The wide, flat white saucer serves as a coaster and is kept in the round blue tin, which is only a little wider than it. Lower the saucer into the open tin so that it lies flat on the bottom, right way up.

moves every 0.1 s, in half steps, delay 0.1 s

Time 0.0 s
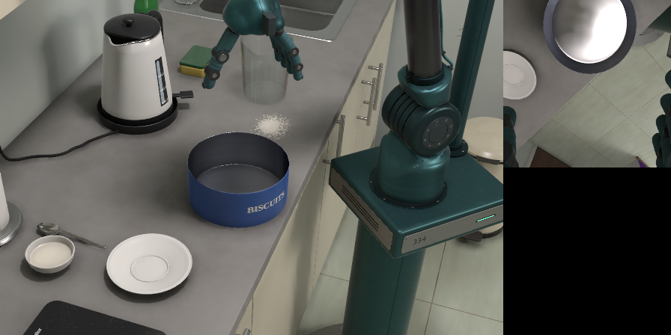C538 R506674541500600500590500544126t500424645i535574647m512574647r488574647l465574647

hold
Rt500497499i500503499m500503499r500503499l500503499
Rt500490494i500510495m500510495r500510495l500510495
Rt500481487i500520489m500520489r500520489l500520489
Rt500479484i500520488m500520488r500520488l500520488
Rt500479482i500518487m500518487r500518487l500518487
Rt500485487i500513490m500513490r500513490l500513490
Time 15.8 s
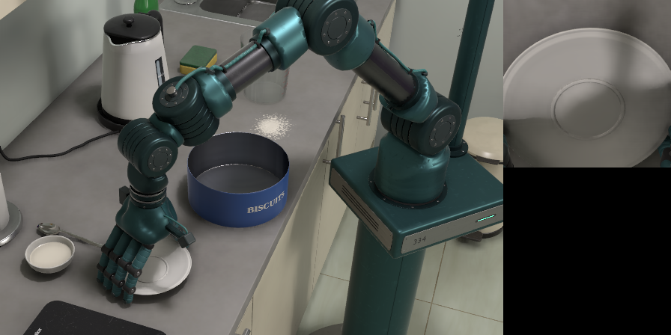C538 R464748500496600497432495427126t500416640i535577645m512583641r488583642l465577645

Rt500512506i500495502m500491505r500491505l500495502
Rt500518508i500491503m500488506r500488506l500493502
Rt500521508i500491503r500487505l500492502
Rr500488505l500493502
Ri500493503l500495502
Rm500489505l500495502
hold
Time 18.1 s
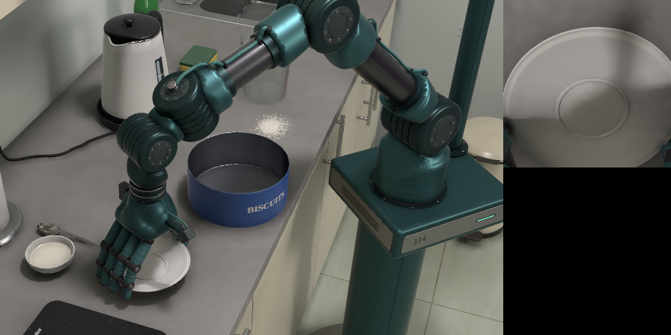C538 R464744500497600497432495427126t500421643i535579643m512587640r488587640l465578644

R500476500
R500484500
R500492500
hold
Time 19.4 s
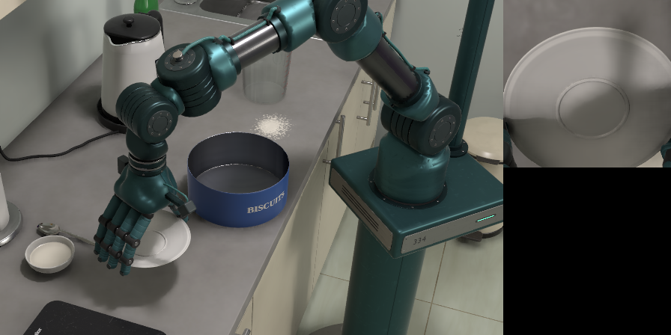C538 R466729501497600497432495427126t500421643i535579643m512587640r488587640l465578644

R534448550496498502500
R542464564496498505500
R547478570496498505500
R552486574495498503500
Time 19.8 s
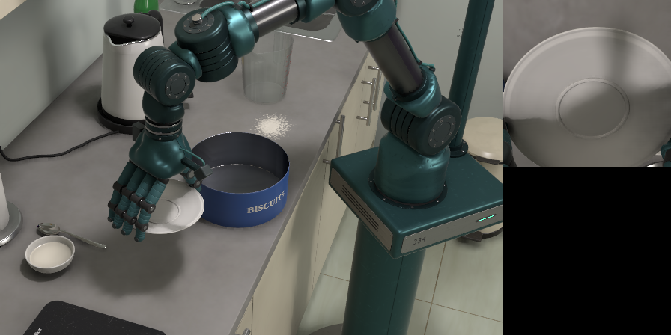C538 R473720512494600494433492427126t500421643i535579643m512587640r488587640l465578644

R551490577493498504500
R551494577492498507500
R552494574490500508500
R553496576490500508500
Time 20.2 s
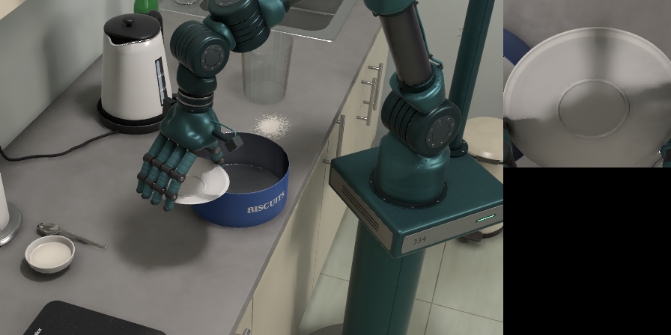C538 R483719527490599488434485426126t500421643i535579643m512587640r488587640l465578644

R550498575490500508500
R553498576490500510500
R549498573490500510500
R546498568491500509500
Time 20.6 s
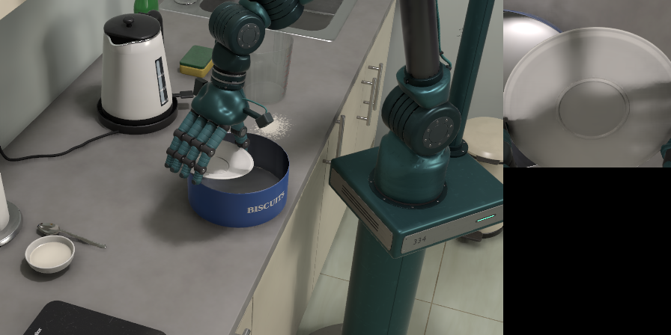C538 R494718542483597481436475428126t500421643i535579643m512587640r488587640l465578644

R538500557493502508500
R529500541
R519500526497502504500
R507498512
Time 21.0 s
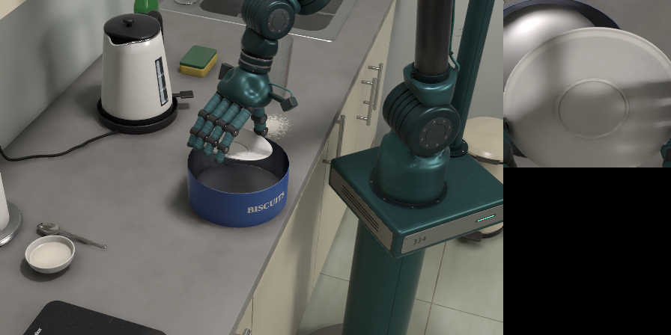C538 R501718552478595477436468430126t500421643i535579643m512587640r488587640l465578644

R502498504500500500500
R500500500
hold
hold
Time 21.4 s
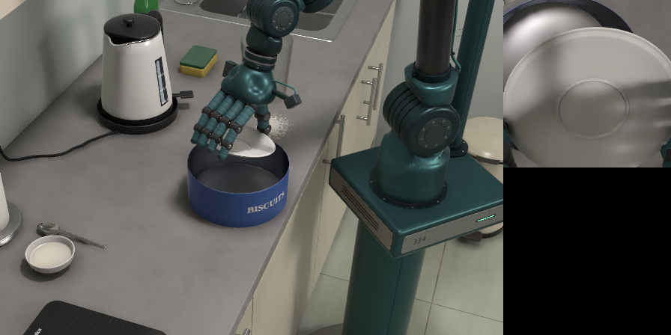C538 R502718553478595477436468430126t500421643i535579643m512587640r488587640l465578644

R500506500
R500514500
R501524502
R503530501
R503532501
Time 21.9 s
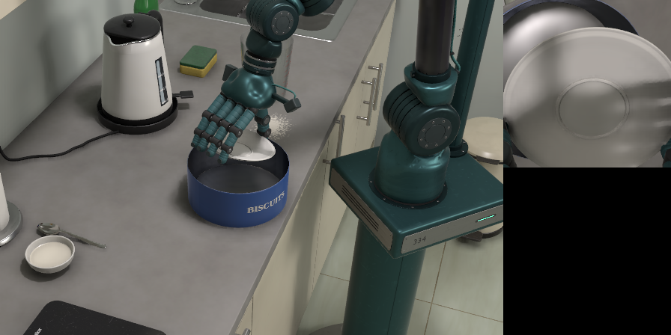C538 R502722553478595477436468430126t500421643i535579643m512587640r488587640l465578644

R502532504
R502530504
R502530504
R504530503
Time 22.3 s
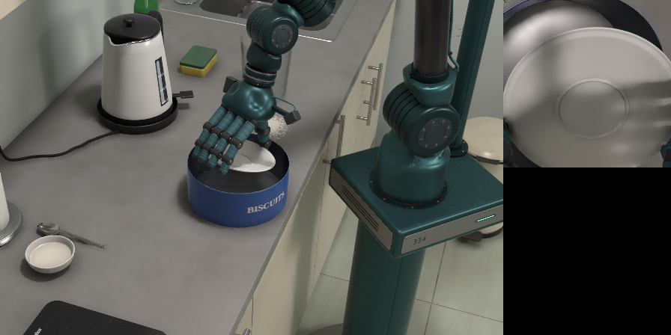C538 R502729554478595477436468430126t500421643i535579643m512587640r488587640l465578644

R502532504
R501532502
R501530502
R502528499504502495500
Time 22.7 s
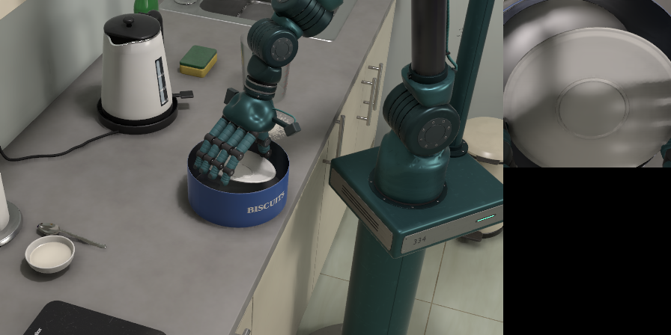C538 R502735554478595477436468430126t500421643i535579643m512587640r488587640l465578644

R500528500509502491500
R498524496513502486500
R499520498516502484500
R498518496518502483500
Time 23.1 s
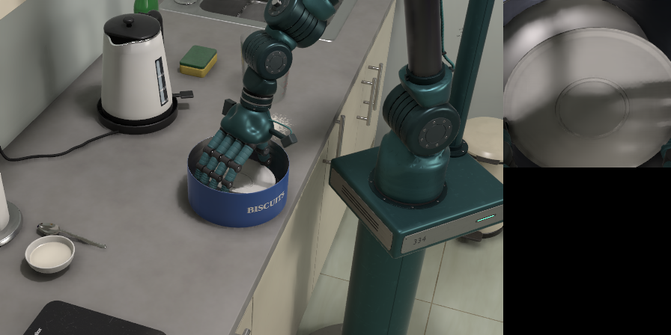C538 R503741554485597483434477429126t500421643i535579643m512587640r488587640l465578644

R501520497516500484500
R499522498516500487500
R499522498512500489500m500497501r500500499
R499516498r500502498
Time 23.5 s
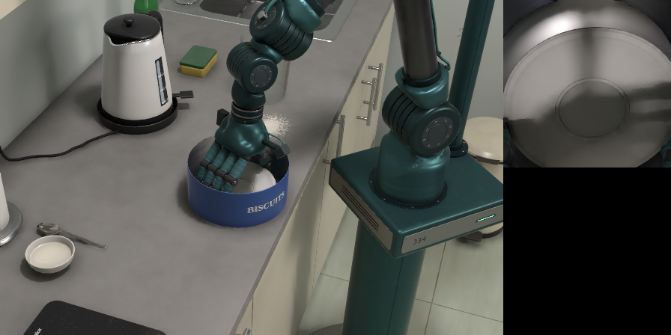C538 R503745554495600495432493427126t500421643i535579643m512587640r488587640l465578644

R500510500r500503497
Rm500496502r500499500
R500502500m500494503r500496502
Rm500493504
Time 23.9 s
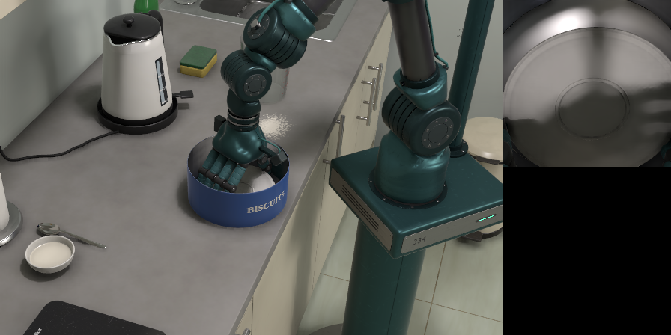C538 R503747554497600496431495427126t500421643i535579643m512586640r488588639l465578644

hold
hold
R500502500t500496498i500501500m500494503r500495503l500503499
R499502498t500495497m500493504r500494503
R499496498t500495497m500492504r500493504l500503499
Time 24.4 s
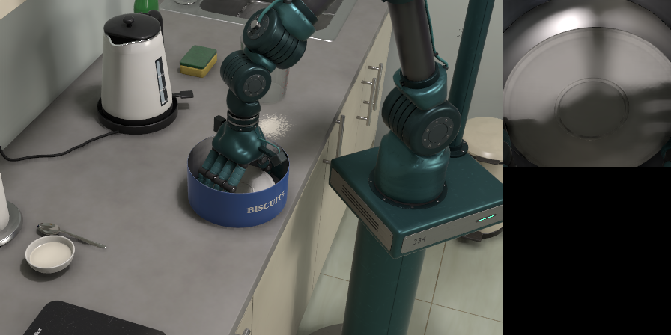C538 R502747554497600496431495427126t500419642i535579644m512585641r488585641l465579644

R500486500t500496498i500502499m500491504r500492504
R500470500r500492504l500504498
R500454500i500504498m500492504l500506498
R500436500t500498499i500505497r500493503l500507497
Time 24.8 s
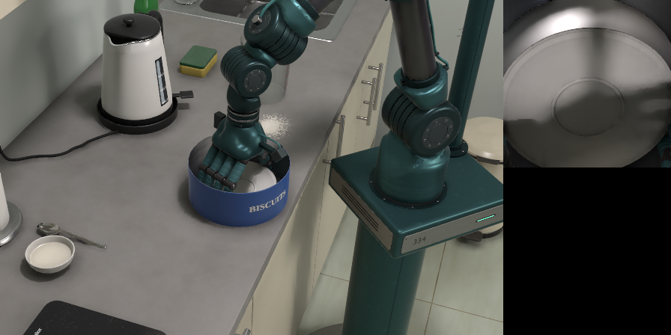C538 R503742554497600496431495427126t500416640i535577645m512582642r488581643l465576645

R500426500i500506497l500508496
R498420501i500506497m500493503l500507496
R501420502t500500499i500506497m500493503l500507496
R512418505502500499500t500501500i500506497l500507496
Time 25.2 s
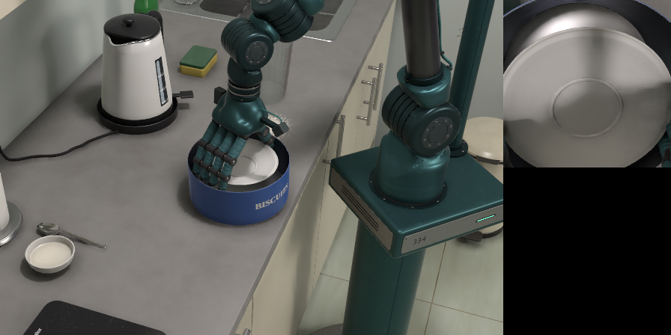C538 R502727554496600496431495427126t500414639i535581643m512580643r488580643l465581643

R521418509t500502501i500502499l500502499
R531418515503500501500t500501501r500498501l500499501
R537420518503500501500i500499501m500499501r500501500l500497502
R534434516m500499500r500502499
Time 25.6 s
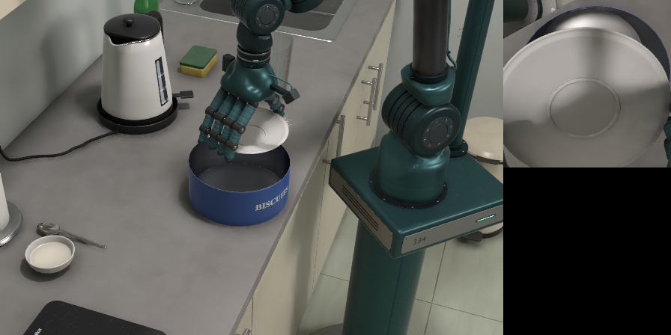C538 R508710557496600497431495427126t500412637i535583642m512578644r488579644l465583642

R522454511m500500499
R510480506502500499500t500504502i500498501m500503498l500498500
R505494502t500504502i500498501l500499500
Rm500502499
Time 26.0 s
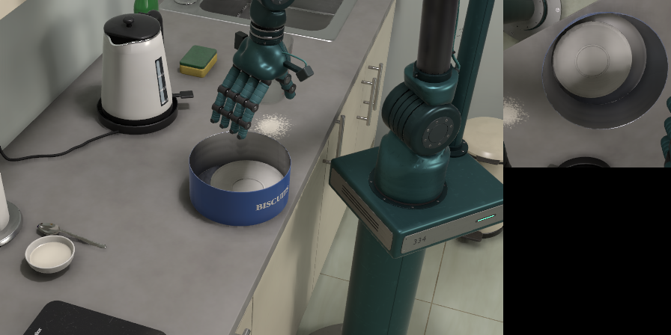C538 R511704558496600498431496427126t500416639i535582642m512580643r488580643l465580643

hold
hold
hold
hold
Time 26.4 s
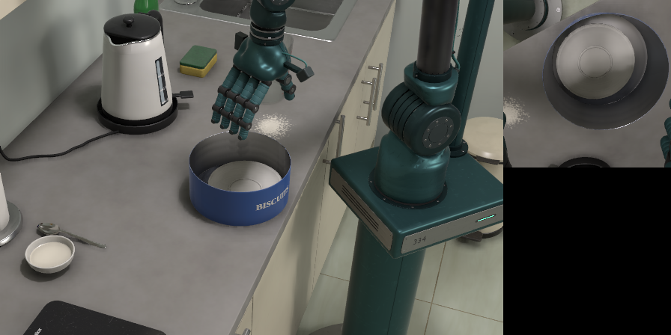C538 R511704558496600498431496427126t500417640i535581643m512580643r488580643l465580643

hold
hold
hold
hold
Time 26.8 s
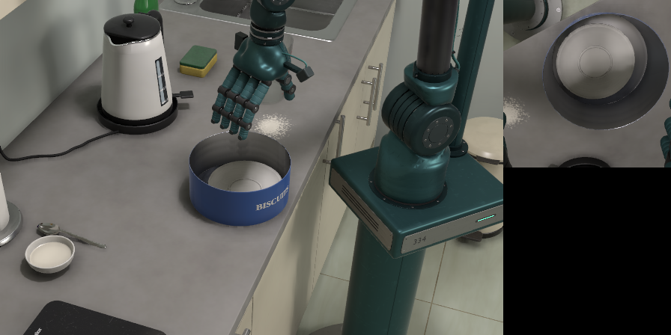C538 R511704558496600498431496427126t500417640i535581643m512580643r488580643l465580643

done
